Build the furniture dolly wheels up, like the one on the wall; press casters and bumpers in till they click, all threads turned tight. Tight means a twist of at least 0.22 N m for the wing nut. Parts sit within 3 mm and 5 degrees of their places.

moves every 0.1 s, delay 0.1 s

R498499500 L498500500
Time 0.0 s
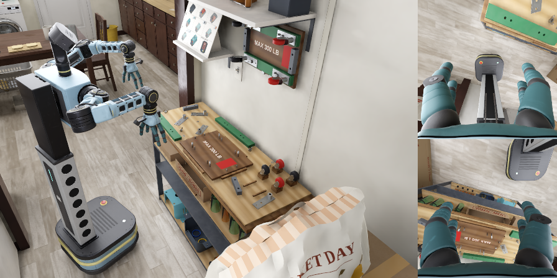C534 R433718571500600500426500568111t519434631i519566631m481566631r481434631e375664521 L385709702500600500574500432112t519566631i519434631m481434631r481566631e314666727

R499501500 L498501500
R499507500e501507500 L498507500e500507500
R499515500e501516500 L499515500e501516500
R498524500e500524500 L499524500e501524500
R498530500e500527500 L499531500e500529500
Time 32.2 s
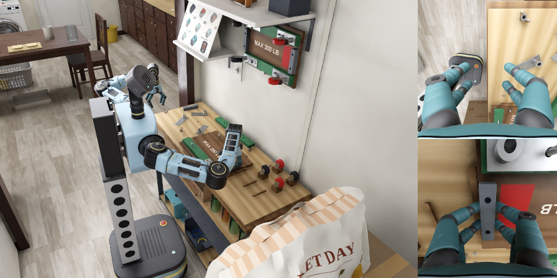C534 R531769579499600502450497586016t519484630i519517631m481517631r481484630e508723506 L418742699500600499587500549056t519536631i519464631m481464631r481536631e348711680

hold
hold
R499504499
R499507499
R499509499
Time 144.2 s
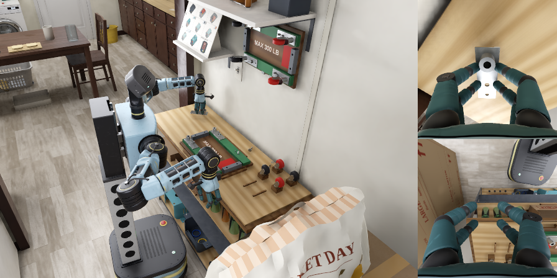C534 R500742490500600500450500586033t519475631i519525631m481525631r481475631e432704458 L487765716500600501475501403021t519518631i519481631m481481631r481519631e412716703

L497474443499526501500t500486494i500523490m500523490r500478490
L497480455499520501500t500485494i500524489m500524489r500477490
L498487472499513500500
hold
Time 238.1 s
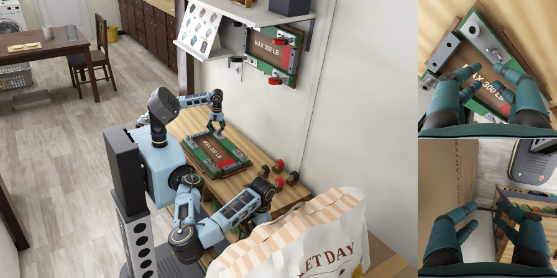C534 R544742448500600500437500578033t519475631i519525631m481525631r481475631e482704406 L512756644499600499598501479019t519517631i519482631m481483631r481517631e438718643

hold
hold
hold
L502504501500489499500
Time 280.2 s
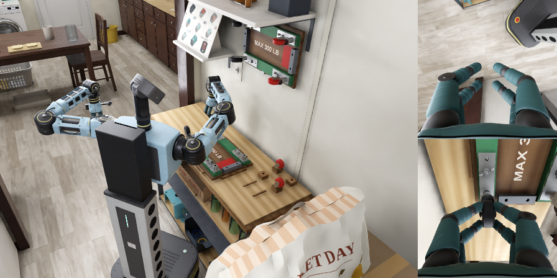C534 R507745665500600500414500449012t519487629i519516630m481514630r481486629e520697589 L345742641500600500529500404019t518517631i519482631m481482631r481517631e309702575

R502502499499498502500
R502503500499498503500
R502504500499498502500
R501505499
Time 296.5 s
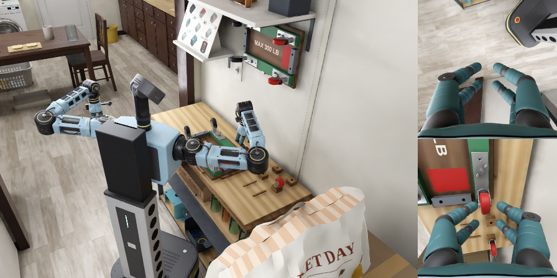C534 R550742590512599507588486546030t518477631i519523631m481523631r481477631e550709514 L345742641500600500529500404019t518517631i519482631m481482631r481517631e309702575

R540505447498501504500
R546511438497501504500
R548513435497501504500e477518458
R548515434497501504500
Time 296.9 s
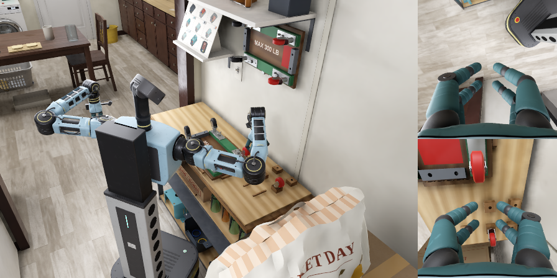C534 R562743573508600505589491546030t518477631i519523631m481523631r481477631e545713502 L345741640500600500529500404019t518517631i519482631m481482631r481517631e309702575

R547516435497501505500
R545517438497501505500e481499473
R542515442497501504500e485493480
R535512453497500502500
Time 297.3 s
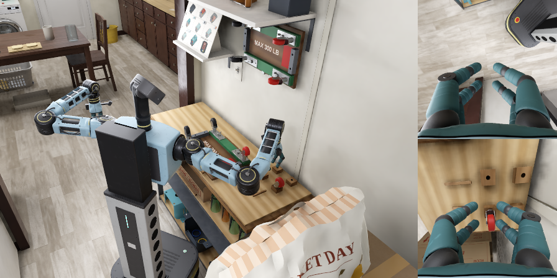C534 R577748553502600502589497545030t518477631i519523631m481523631r481477631e538717491 L345741640500600500529500404019t518517631i519482631m481482631r481517631e309702575

R526508465497500501500
R515506480
hold
R502501497
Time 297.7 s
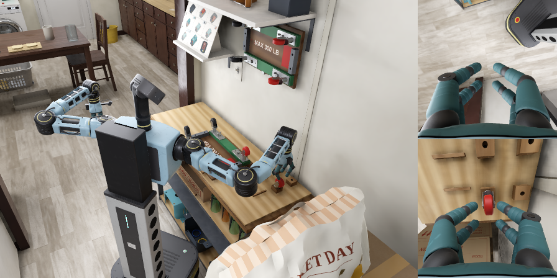C534 R585751542500600500589500545030t518477631i519523631m481523631r481477631e535715487 L345741640500600500529500404019t518517631i519482631m481482631r481517631e309702575

hold
hold
R500513501500497500500
R501525502500494500500
R501531502
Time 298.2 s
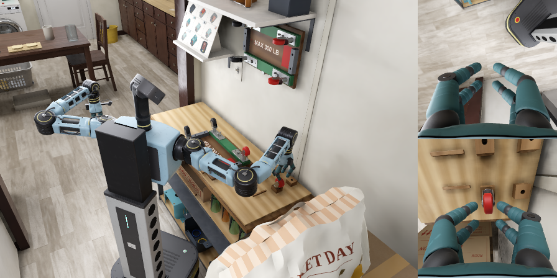C534 R586752542500600500589500545030t518477631i519523631m481523631r481477631e535715487 L345741640500600500529500404019t518517631i519482631m481482631r481517631e309702575

R501527501t500505500i500495500m500496500r500504500
R500517500
Rt500505500i500495500
Rt500505500i500495500m500496500r500504500
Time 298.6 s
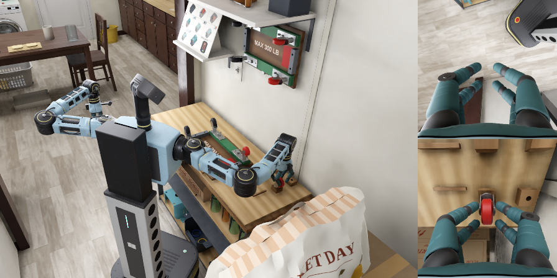C534 R586761542500600499587501549024t518480631i519520631m481521631r481479631e535714486 L345741640500600500529500404019t518517631i519482631m481482631r481517631e309702575

Rt500505500i500495500m500496500r500504500
Rt500505500i500495500r500504500
Rt500499500i500500499m500496501r500504501
Rt500501499i500498499m500501500r500499500
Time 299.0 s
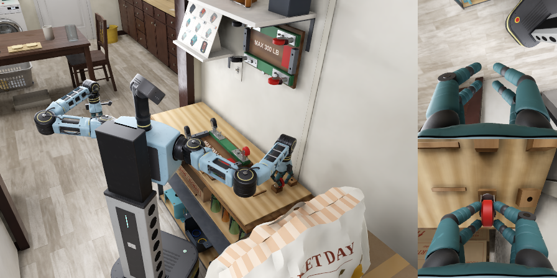C534 R586761542500600500587500549017t518484631i519517632m481518631r481483631e535714486 L345741640500600500529500404019t518517631i519482631m481482631r481517631e309702575

Rt500519491i500471486m500475488r500525488
Rt500534478i500452463m500455465r500545465
R499499500t500542466i500447441m500448444r500551444
R499491500t500540467m500449445r500550445
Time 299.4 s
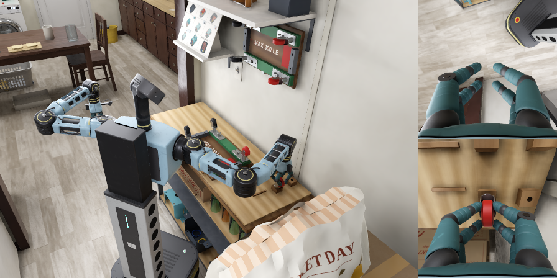C534 R586762542500600500587500549013t518486630i519515631m481515630r481486630e535714486 L345741640500600500529500404019t518517631i519482631m481482631r481517631e309702575

R499483500t500539469r500549447
R498477501
R494476503e501502501
R478478515500499500500e501503501
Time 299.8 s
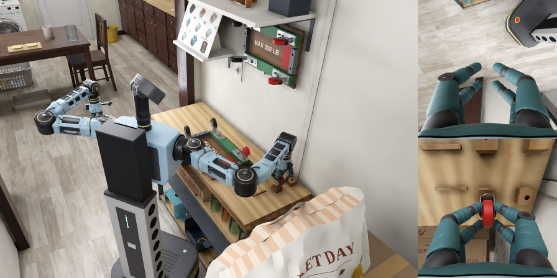C534 R586758542500600500587500549012t518487629i519515631m481515630r481487630e535714486 L345741640500600500529500404019t518517631i519482631m481482631r481517631e309702575

R459481529500497500500e503503504
R443484541e504501504
R434487547500496500500e508498509
R430490549500496501500e512498514
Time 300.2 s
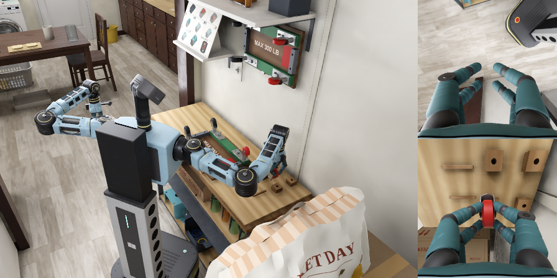C534 R576751549501600500586500551012t518487629i519515631m481515630r481487630e536715487 L345741640500600500529500404019t518517631i519482631m481482631r481517631e309702575

R428491550500496501500e518496524
R428492550501496501500
R428492550501496501500
R428492550501496501500
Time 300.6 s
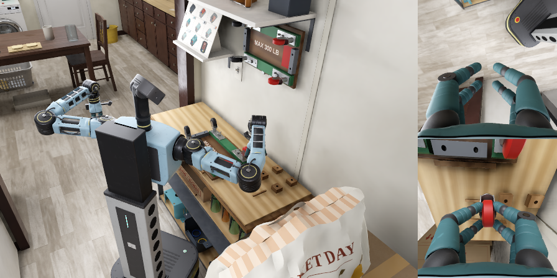C534 R554748566501600499584499555012t518487629i519515631m481515630r481487630e541714494 L345741640500600500529500404019t518517631i519482631m481482631r481517631e309702575

R428493550
R428493550500497502500
R428494550500496502500
R431494548t500539471m500449444e513484578
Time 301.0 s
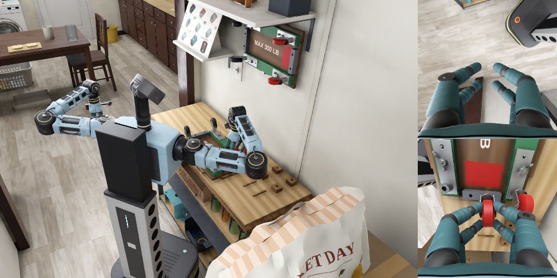C534 R532746582501600500582499558012t518487629i519515631m481515630r481487630e549710511 L345741640500600500529500404019t518517631i519482631m481482631r481517631e309702575

R435495544501496501500
R447495535
R461497525501498501500
R477498515
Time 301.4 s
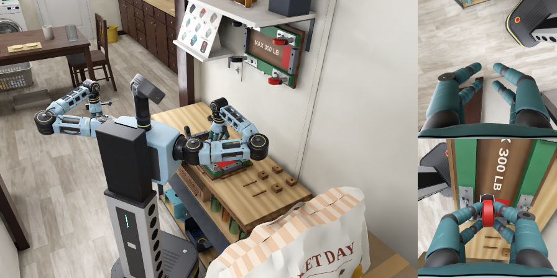C534 R511744597501600499579499561012t518487629i519515631m481515630r481487630e552705535 L345742641500600500529500404019t518517631i519482631m481482631r481517631e309702575

R489499507
hold
hold
hold
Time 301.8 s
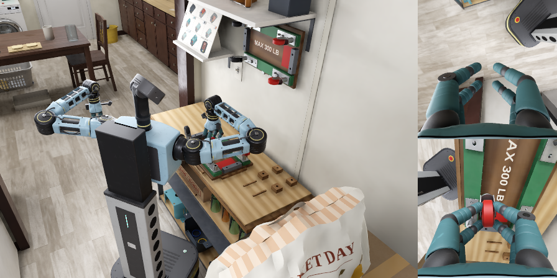C534 R505744601500600500579500562012t518487629i519515631m481515630r481487630e552704542 L345742641500600500529500404019t518517631i519482631m481482631r481517631e309702575

hold
hold
hold
R500500498
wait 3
B499500499
B491497489
Rt500538472i500448441m500450443 B476492471
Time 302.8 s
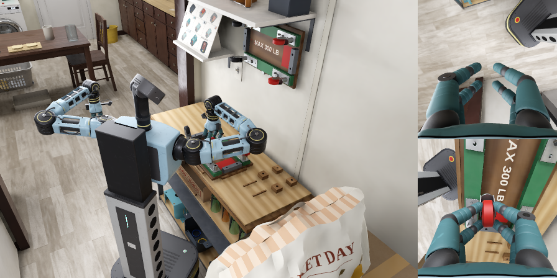C534 R505744601500600500579500562012t518487629i519515631m481515630r481487630e552704542 L345742641500600500529500404019t518517631i519482631m481482631r481517631e309702575

B463487455
B459486450
B465488458
B479493476
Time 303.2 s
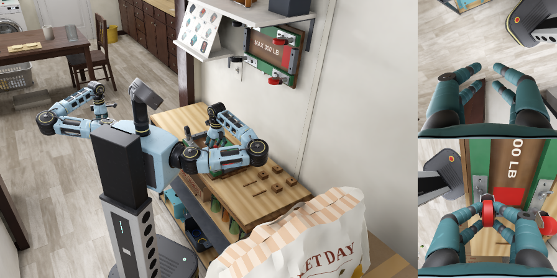C534 R510744578500600500585500553012t518487629i519515631m481515630r481487630e550704515 L355741635500600500518500402019t518517631i519482631m481482631r481517631e312702573

R500501507
hold
hold
hold
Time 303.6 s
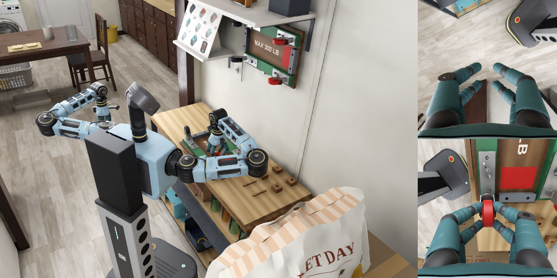C534 R511744569500600500587500549012t518487629i519515631m481515630r481487630e548704504 L358742633500600500514500401019t518517631i519482631m481482631r481517631e313702573

hold
hold
hold
hold
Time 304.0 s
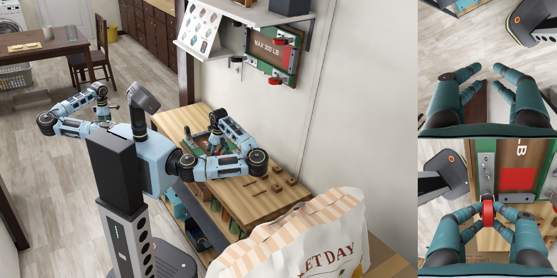C534 R511744569500600500587500549012t518487629i519515631m481515630r481487630e548704504 L358741632500600500514500401019t518517631i519482631m481482631r481517631e313702573

R499501500
R499503499
hold
hold
